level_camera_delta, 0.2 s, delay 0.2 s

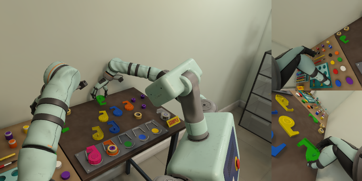R -164 649 1053, 0 100 0, -87 0 -49, 45, tips 13 10 105, 17 68 105, 3 67 105. L -255 435 561, 0 100 0, 88 0 -47, 81, tips 13 10 103, 18 -89 104, 3 -90 105. Base. Camera 689, 3 49 87, 100 -6 0

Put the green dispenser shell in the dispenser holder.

R501469457500533500485t501517498i500488499m500494499 L500500500500500500500 B500500500
